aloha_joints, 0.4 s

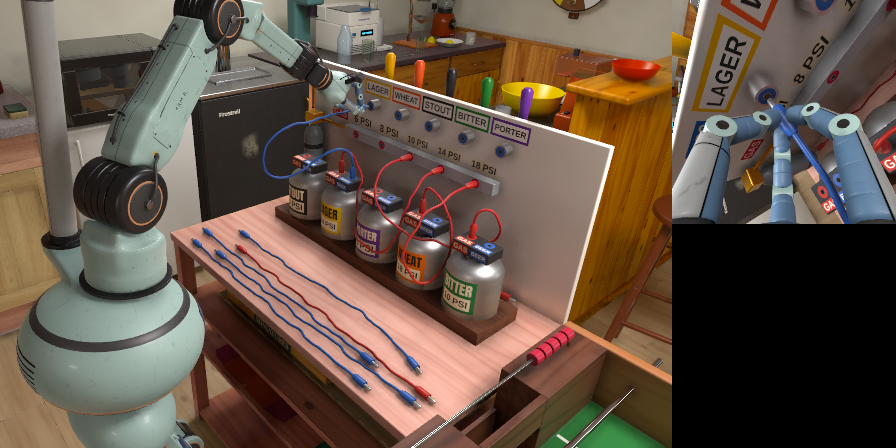R joints -22 33 83 -68 19 -103, 727 209 382, 81 1 -59, -59 -2 -80, 10, tips 0 -12 145, 13 4 145, -13 5 145. Torso joints 311. Base. Camera -305 -945 844, 57 67 -47, 78 -63 3
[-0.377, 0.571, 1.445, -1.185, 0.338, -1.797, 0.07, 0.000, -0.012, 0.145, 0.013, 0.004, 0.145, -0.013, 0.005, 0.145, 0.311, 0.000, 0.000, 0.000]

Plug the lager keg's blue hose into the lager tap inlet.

[-0.371, 0.590, 1.412, -1.149, 0.337, -1.840, 0.00, 0.000, -0.007, 0.142, -0.007, 0.000, 0.134, 0.008, -0.001, 0.133, 0.311, 0.000, 0.000, 0.000]
